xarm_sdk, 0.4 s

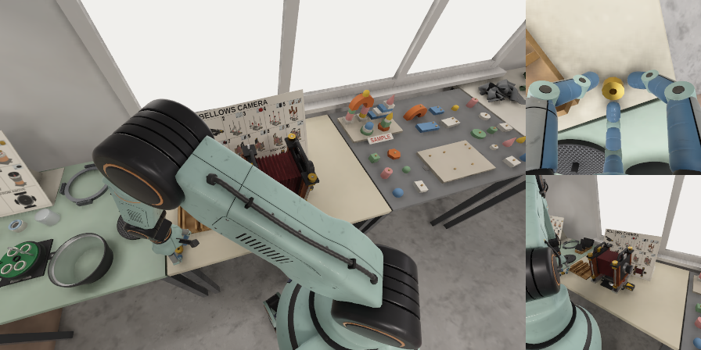R 352 339 16, 1 1 -100, -38 92 0, 38, tips 0 -27 147, 23 13 147, -23 14 146. Base. Camera 33 177 771, 50 -26 -83, -46 -89 0
arm.set_servo_cartesian([351.7, 338.8, 15.6, 179.8, 0.4, -157.4])
arm.set_gripper_position(227)
arm.move_thumb(0.0, -27.0, 146.9)
arm.move_index(23.3, 13.4, 146.7)
arm.move_middle(-23.3, 13.6, 146.3)
base.move(0.0, 0.0, 0.0)

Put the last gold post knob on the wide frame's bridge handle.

arm.set_servo_cartesian([351.7, 338.8, 14.9, 179.8, 0.5, -157.4])
arm.set_gripper_position(176)
arm.move_thumb(0.0, -21.0, 146.8)
arm.move_index(19.3, 10.5, 146.6)
arm.move_middle(-19.3, 11.6, 146.3)
